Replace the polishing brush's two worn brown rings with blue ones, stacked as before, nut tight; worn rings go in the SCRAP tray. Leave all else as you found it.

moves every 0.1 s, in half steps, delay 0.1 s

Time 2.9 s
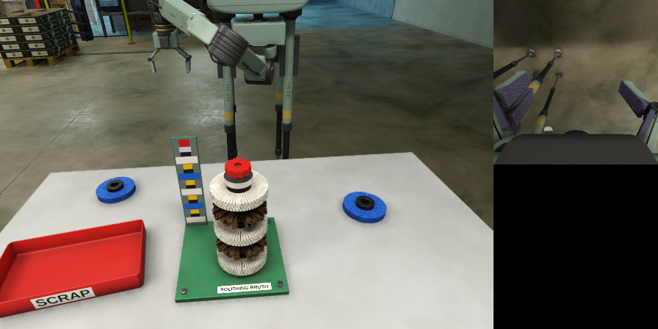C534 R427583547500600500400500498120e487549484

hold
R500494500
R500480500e500482500
R500464500e500464500
R500454500e500454500
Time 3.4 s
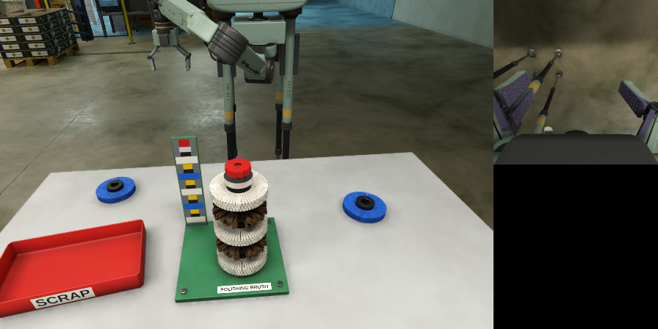C534 R427580546500600500400500498120e487547484

R500450500e501454502
R500454500e501456502
R500462500e500460500
R500472500e498466496
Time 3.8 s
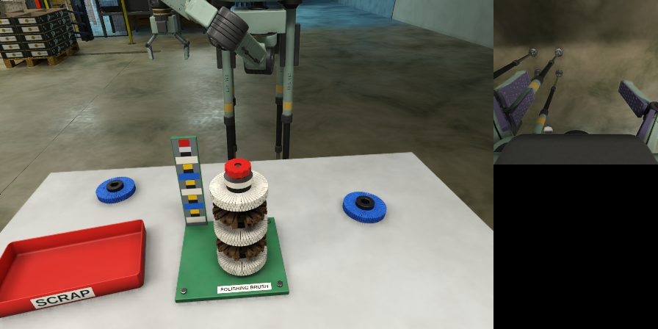C534 R427570547500600500400500498120e487537485

Re498482496
hold
hold
hold
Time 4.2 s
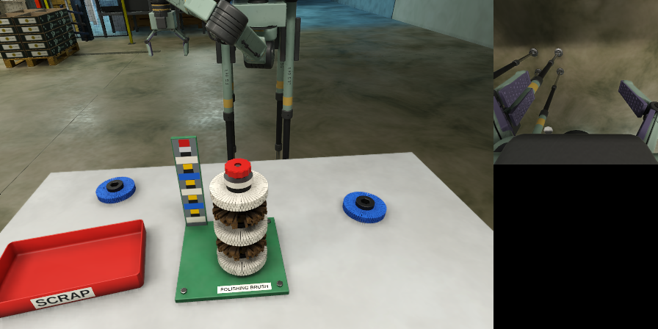C534 R427567547500600500400500498120e487533484

hold
R500498500
B504497507
B511491518
B518485532
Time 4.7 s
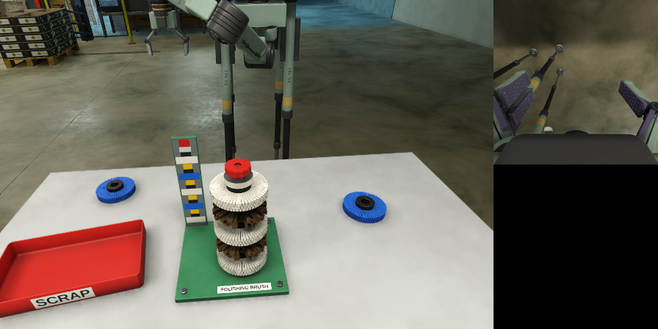C534 R428567545500600500400500497120e487533483

B526480544
B532476554
B537472561
B540469567
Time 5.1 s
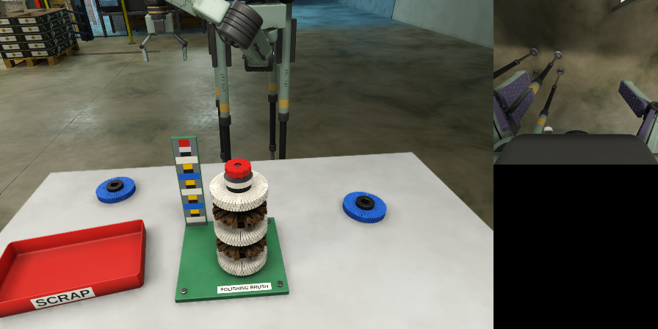C534 R430567521500600500401500483120e496533471

B543468572
B542469572
B542469571
B540471566
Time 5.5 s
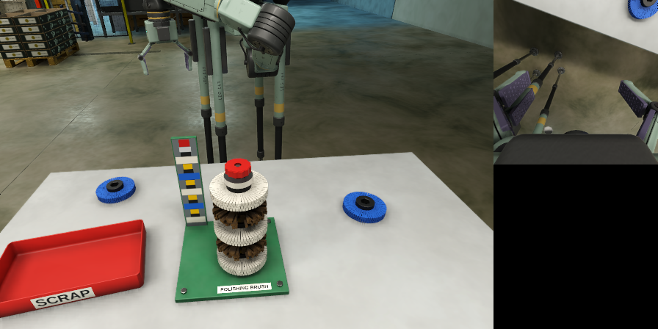C534 R440567486500600500408500462120e515533452

B536473560
B530477552
B524482541
B517487529
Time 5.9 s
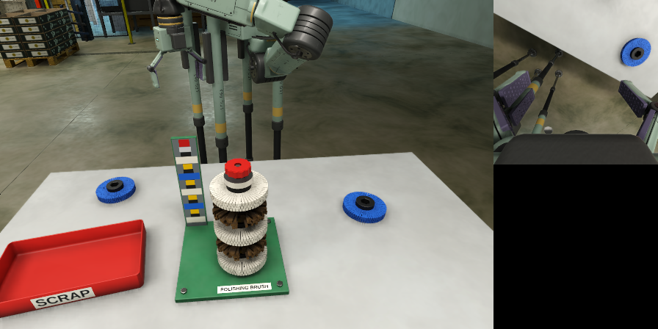C534 R454567460500600500416500446120e535533439

B509492517
hold
hold
hold
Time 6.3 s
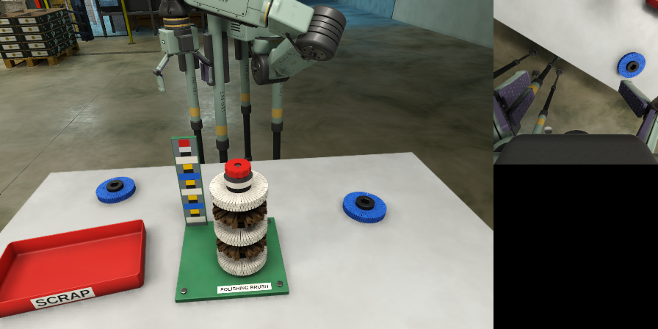C534 R458567454500600500418500443120e542533436

hold
hold
hold
R504498490500504500460
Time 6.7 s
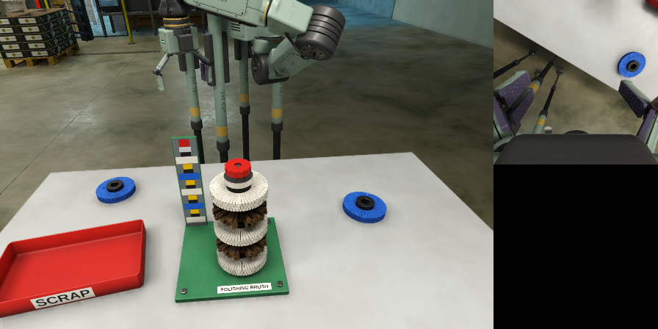C534 R458567454500600500418500443120e542533436

R510496472500508500460
R521492448500514500460
R530490427500522500460
R535488412500526500460e536506509
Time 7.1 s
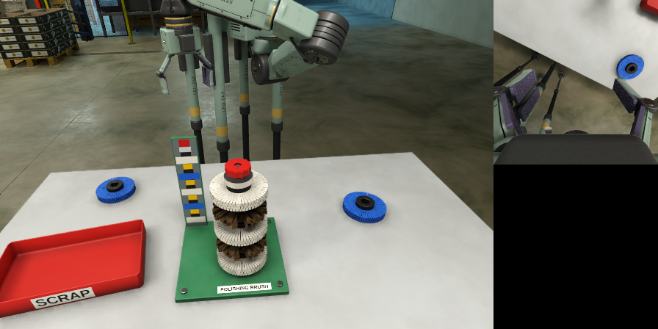C534 R461566446500600500413500450104e544535435

R537488402500528500463e537496515
R540486399498530501500e534488518
R541486396497530499500e525492513
R542486398497530499500e517484515
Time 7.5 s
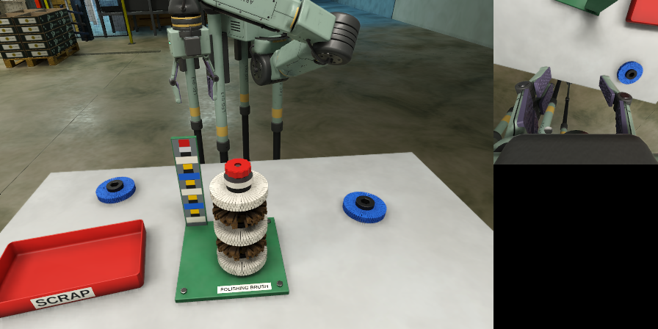C534 R470563425500600501405500469067e552537437

R539486397499530498500e508492508
R538488400498530501500e498504496
R539490397498530501500e495496498
R541492396497530499500e490486502
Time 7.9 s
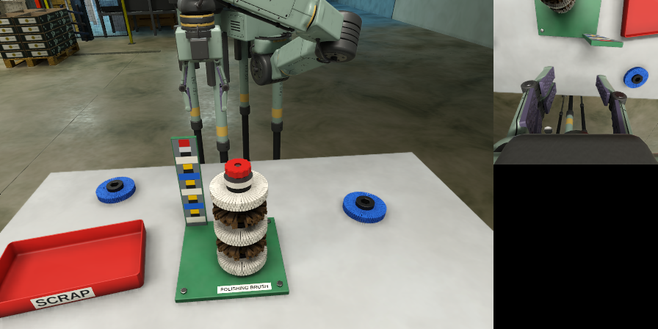C534 R479560403500600501400500492062e553536438

R539490397497530499500e479492496
R538492400497530499500
R538496400497528499500
R536498405497528499500
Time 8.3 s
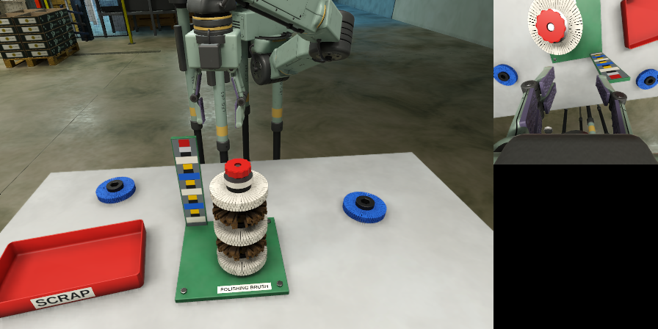C534 R488558381500600501401500514062e549535437

R531498418497524499500
R522498439497518499500
R512500462497512499500
R504500483
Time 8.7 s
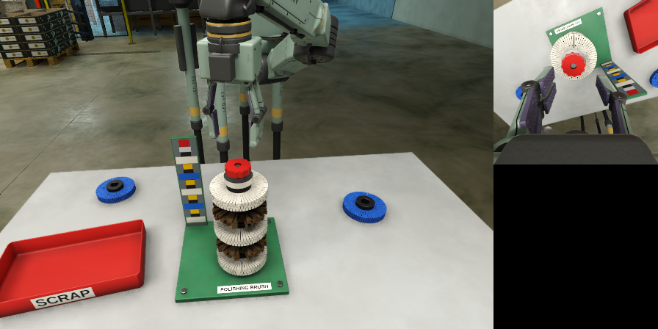C534 R494558366500600501405500530062e539535434

R500498494
R499498498
R500500500498500501500
hold
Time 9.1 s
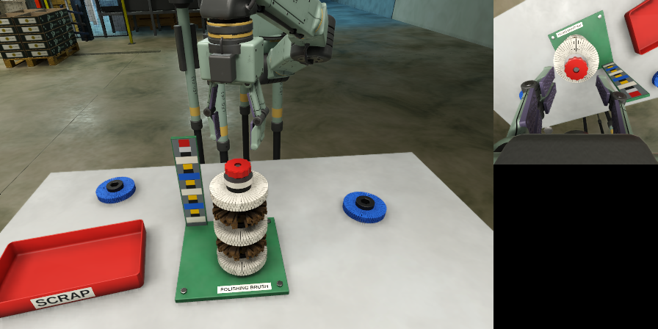C534 R495558364500600500405500531062e538535433

hold
R498508501
R499522503500502500500
R502542504500506500500
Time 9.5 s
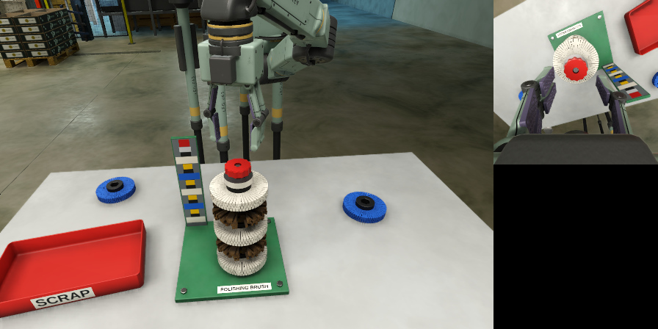C534 R494559364500600500405500531062e539536433

R502554506500508500500
R502556504500508500500
R498546501500508500500
R500532500500506500500
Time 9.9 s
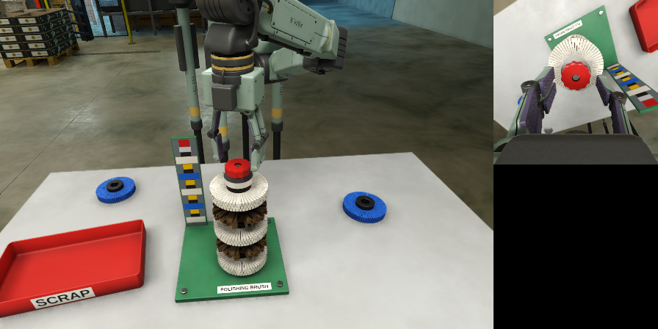C534 R495570365500600500407500537062e545541433

R500518500501504502460
R500510500501502502460
R500504500500500500460
R500500500500500500460
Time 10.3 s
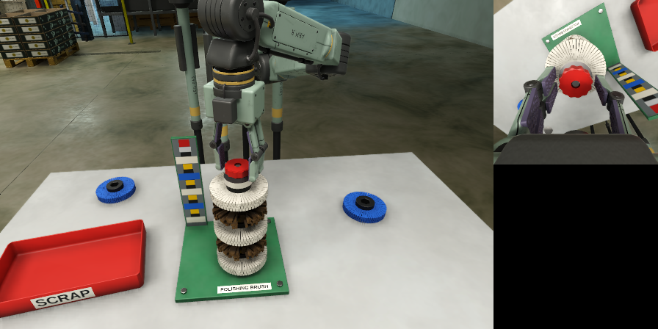C534 R495574365500600500408500539054e547544433

R500500500500500500460
R500500500500500500460
R500500500500500500490
R500500500500500500490
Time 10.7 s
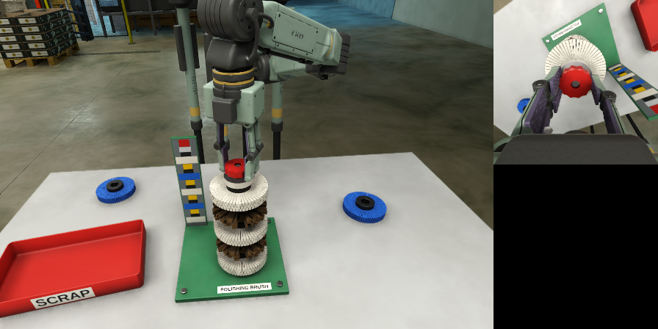C534 R495574365500600500408500539042e547544433

R500500500500500500490
hold
hold
R500500500500484500500
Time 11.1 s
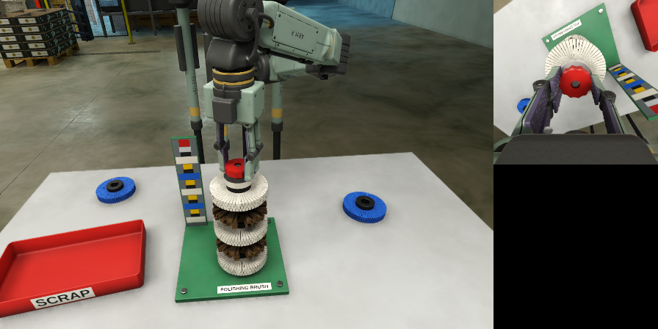C534 R495574365500600500408500539041e547544433

R500500500500462500500
R500500500500428500500
R500500500500398500500
R500500500500388500500
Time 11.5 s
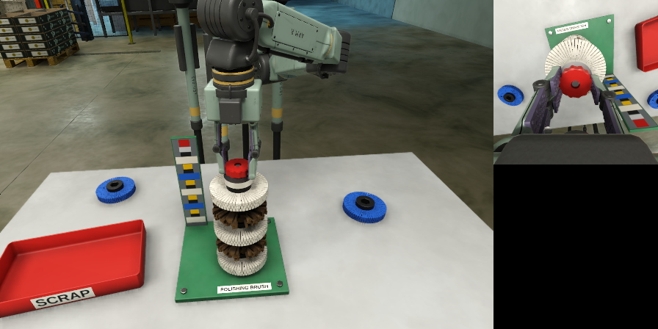C534 R495574365500600500400500503041e547543433

R500500500500386500500
R501500502500390500500
R501500502501390502500
R501500502501390502500
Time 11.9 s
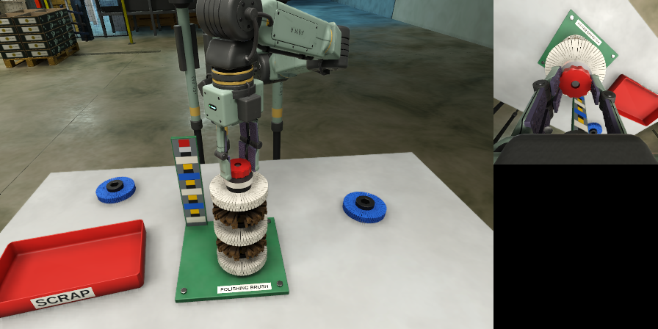C534 R495574365500600500432500426041e547541433

R501500502500392500500
R501500502500390500500
R501500502501388502500
R501500502500390500500
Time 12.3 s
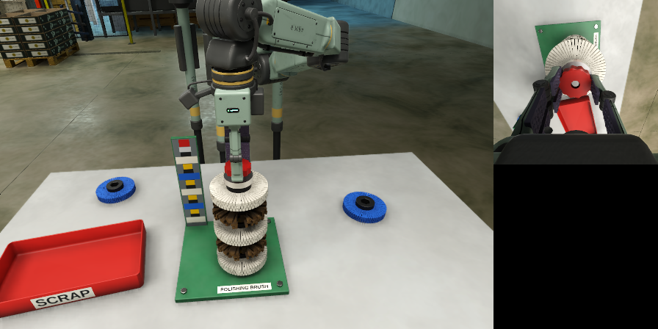C534 R495574365500600500509500400041e547539434

R501500502500390500500
R501500502500388500500
R501500502500388500500
R499500503500388500500
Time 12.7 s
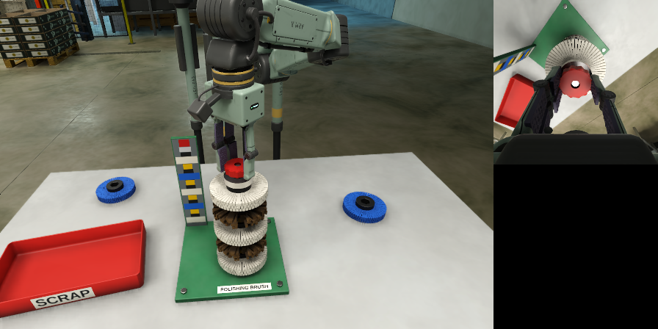C534 R495574365500600500580500440041e546536435

R499500503500390500500
R499500503500392500500
R499500503500392500500
R499500503500388500500
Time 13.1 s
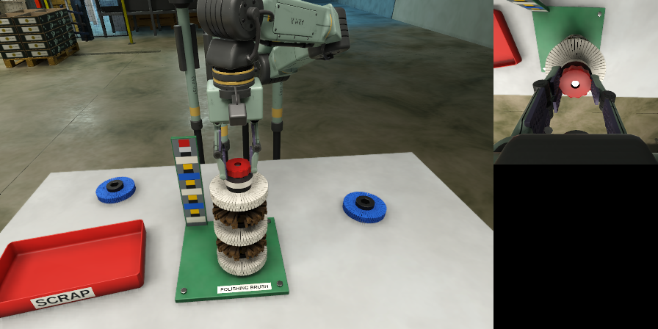C534 R495574365500600500598500519041e546533437

R498500501500390500500
R498500501500390500500e500502500
R498500501500390500500
R498500501500392500500
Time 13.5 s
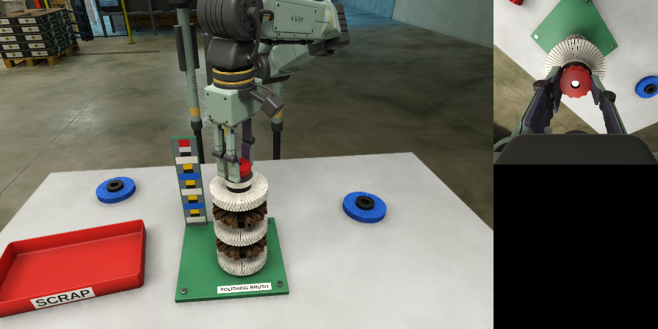C534 R495574365500600500552500585041e546531437

R498500501500390500500e502504499
R500500500500390500500
R500500500500398500500
R500500500500434500500
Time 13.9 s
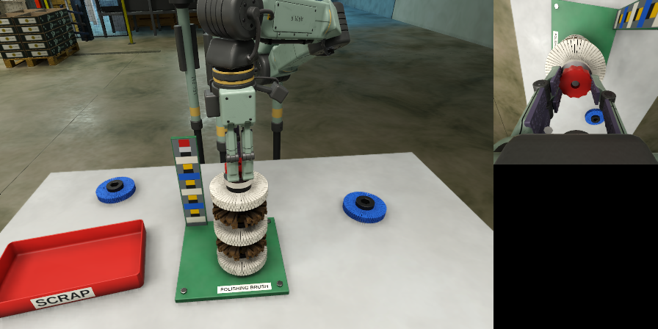C534 R495574365500600500472500596041e546531438

R500500500500478500500
hold
hold
R500500500500518500511
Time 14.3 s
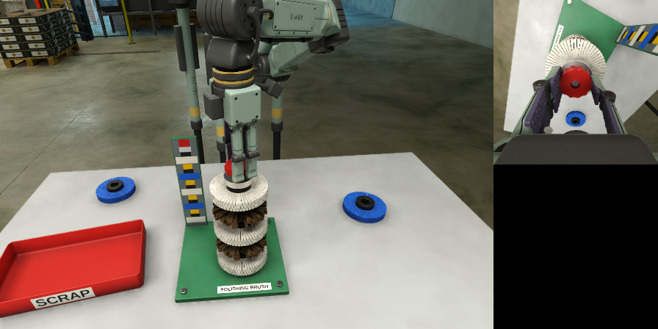C534 R495574365500600500455500589041e545530438

R500500500500540500500
R500500500500570500500
R500500500500596500500
R500500500500606500500
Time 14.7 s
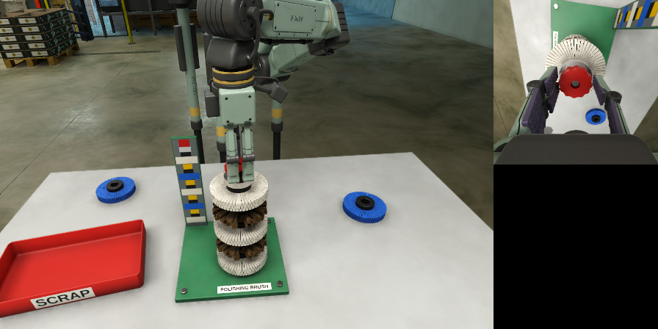C534 R495574365500600500493500600052e546531438

R500500500500608500500
R500500500500610500500
R500502500500610500500
R500502500500610500500
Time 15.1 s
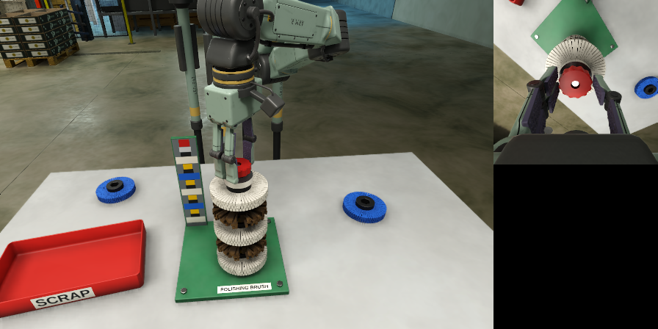C534 R495574365500600500568500574052e546534436

R500500500500610500500
R500500500500610500500
R500500500498610501500
R500500500498610501500
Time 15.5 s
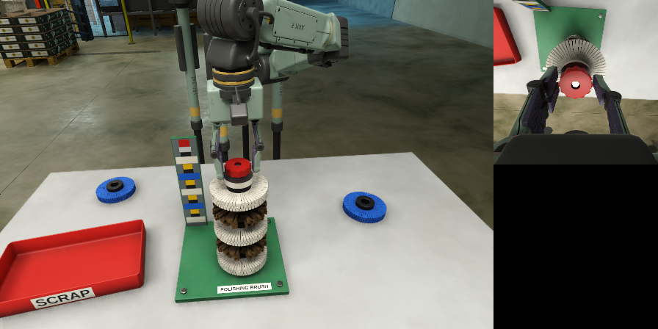C534 R495574365500600500600500500052e547537435

R500500500500610500500
R499500498500610500500
R499500498499608498500
R500500500499608498500
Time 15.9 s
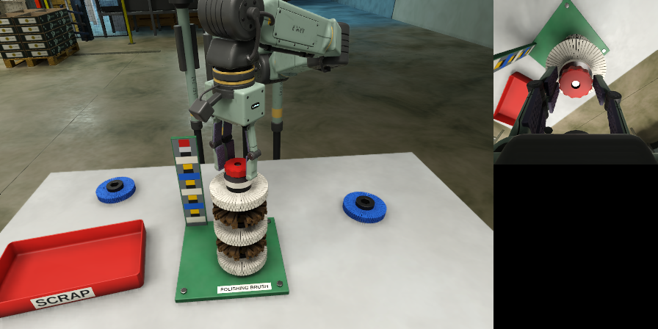C534 R495574365500600500568500427052e547540434

R500502500500610500500
R500502500500612500500
R500500500500610500500
R500500500500610500500
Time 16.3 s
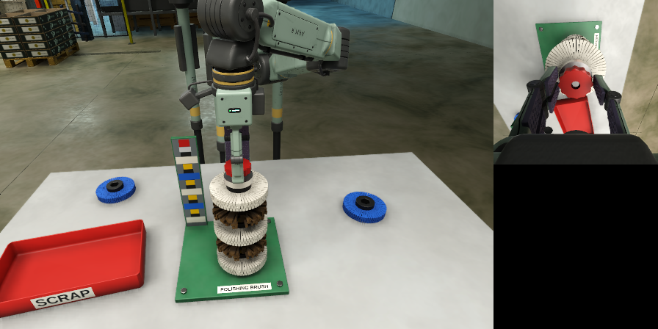C534 R495574365500600500492500400052e547542433

R500500500500610500500
R500500500500608500500
R500500500500608500500e497498499
R500500500499610498500
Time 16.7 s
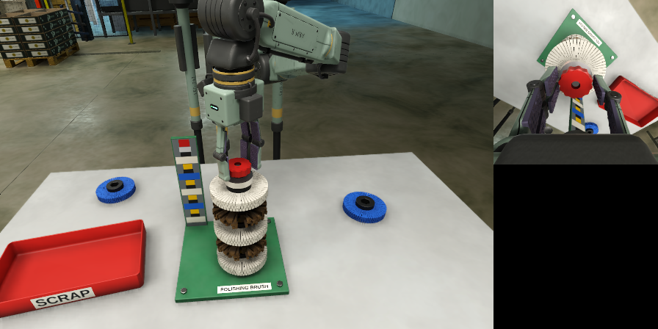C534 R495574365500600500421500439052e547543433

R500500500499608498500
R500502500500612500500
R500500500500600500460
R500500500500544500460
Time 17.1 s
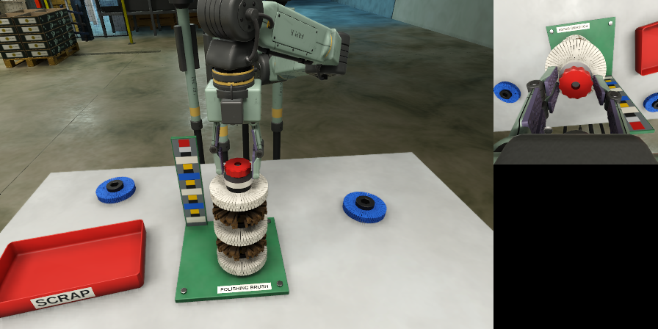C534 R495574365500600500401500515052e547544433

R498500501500484500460
R500500500500434500460
R500500500500404500490
R500500500500392500490
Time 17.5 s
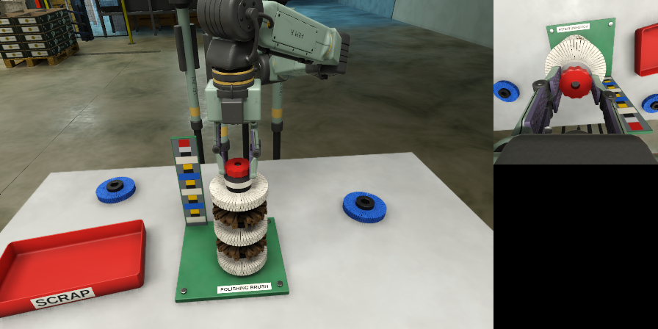C534 R495574365500600500400500495042e547544433

R500500500500390500490
R500500500500388500500
R500500500500388500500
R500500500500390500500
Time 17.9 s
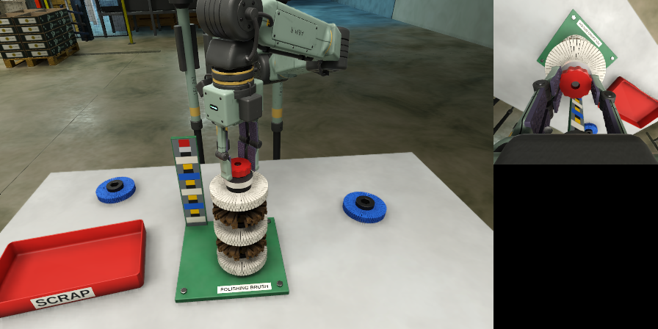C534 R495574365500600500437500423041e547542433

R500500500501390502500
R500500500501390502500
R500500500500390500500
R500500500500390500500
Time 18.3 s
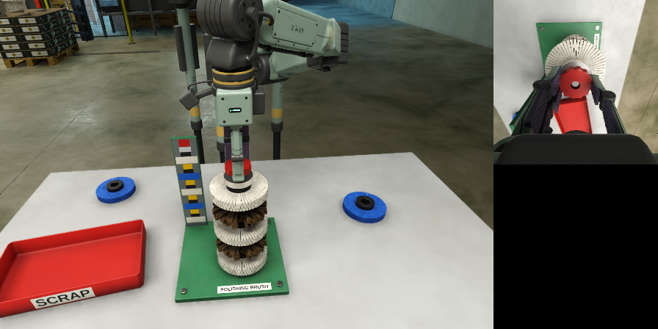C534 R495574365500600500515500401041e547539434

R498500501500390500500
R498500501500388500500
R498500501500388500500
R498500501500388500500
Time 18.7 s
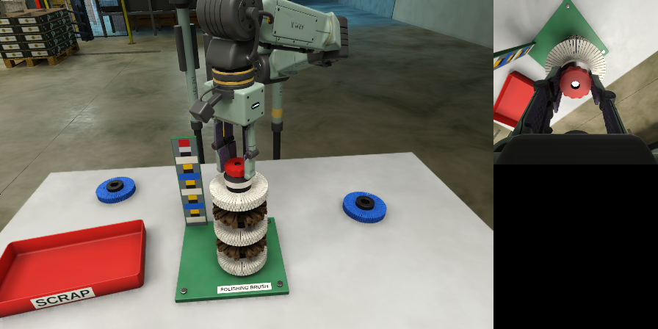C534 R495574365500600500583500445041e546537435

R498500501500390500500
R498500501500390500500
R498500501500388500500
R498500501498388501500
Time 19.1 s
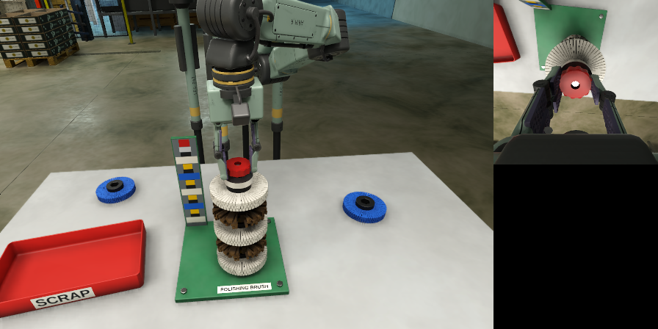C534 R495574365500600500597500525041e546534436

R498500501500390500500
R499500498500390500500e498496501
R499500498498392501500
R499500498500390500500e499496503
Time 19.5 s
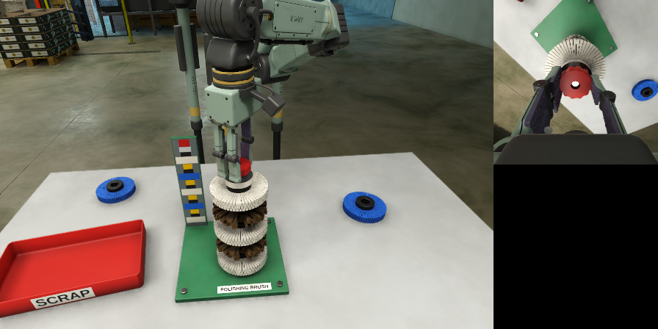C534 R495574365500600500548500588041e546532437

R499500498500388500500e499506498
R499500498498390501500
R500500500500394500500
R500500500500432500500
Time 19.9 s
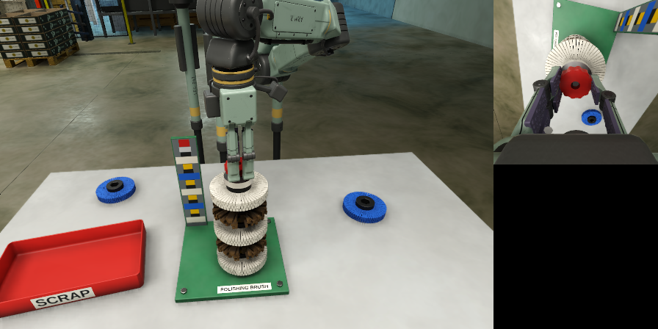C534 R495574365500600500468500595041e545531438

hold
hold
hold
R500500500500518500511
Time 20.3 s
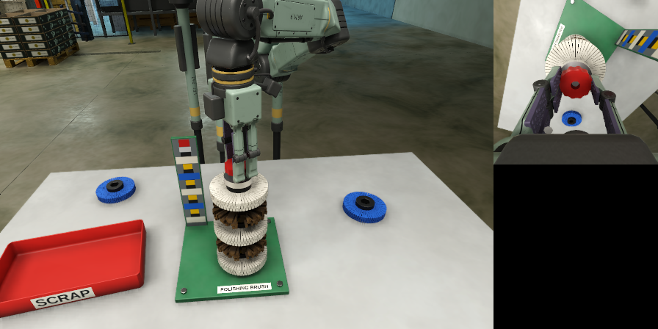C534 R495574365500600500450500586041e545530438

R500500500500540500500
R500500500500570500500
R500500500500596500500
R499500498500608500500
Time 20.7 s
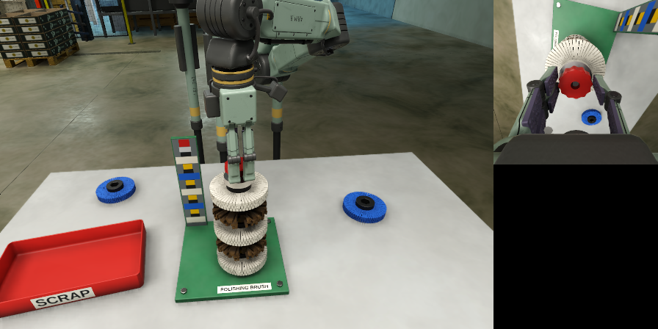C534 R495574365500600500487500599052e545531438

R502500499500610500500
R500500500500612500500
R500500500498610501500
R500502500500610500500
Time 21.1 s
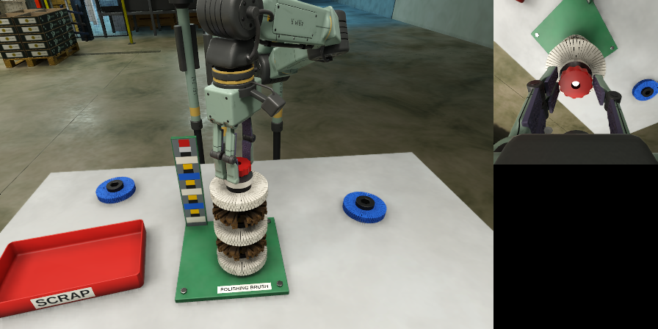C534 R495574365500600500564500577052e546534436

R500500500500610500500
R500500500500610500500
R500500500500612500500
R500500500500610500500
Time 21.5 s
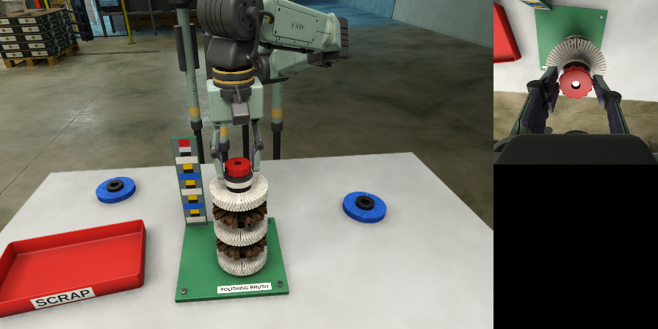C534 R495574365500600500600500503052e547537435

R500500500500610500500
R500500500500608500500
R500500500500612500500
R500500500500610500500
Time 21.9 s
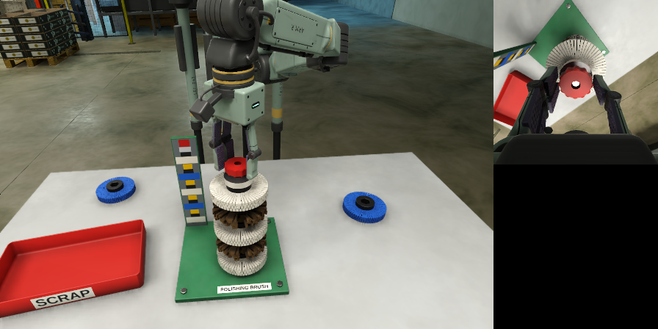C534 R495574365500600500570500428052e546540434

R500502500498610501500
R500500500500610500500
R500500500500610500500
R498500501500610500500
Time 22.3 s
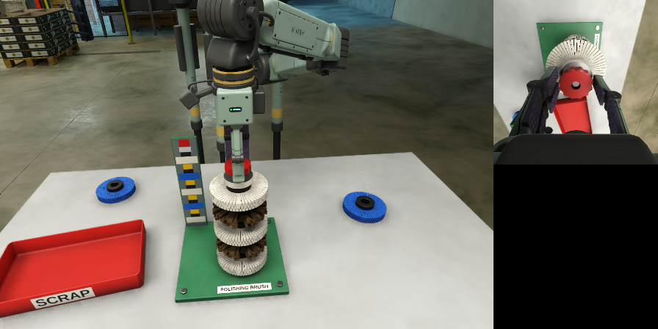C534 R495574365500600500494500400052e547542433

R500500500500612500500
R500500500500610500500
R500500500500610500500
R500500500500612500500e502494504
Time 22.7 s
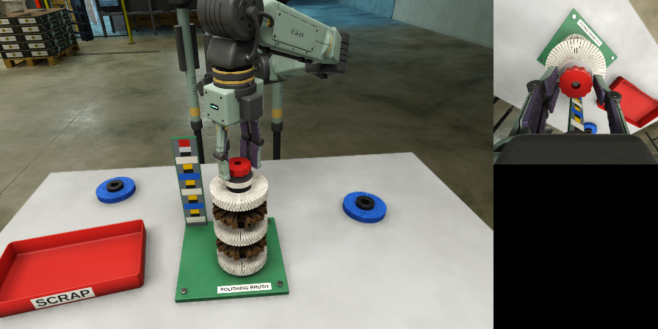C534 R495574365500600500422500438052e547543433

R500500500500610500500
R500500500500612500500
R500502500500600500460
R499500498500546500460
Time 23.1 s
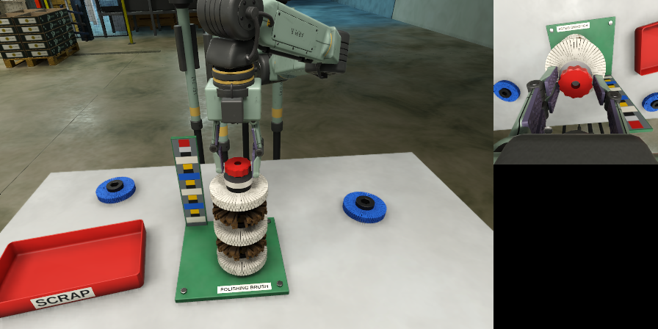C534 R495574365500600500401500514052e546543433

R500498500500486500460
R500498500500434500460
R500500500500404500490
R500500500500390500490
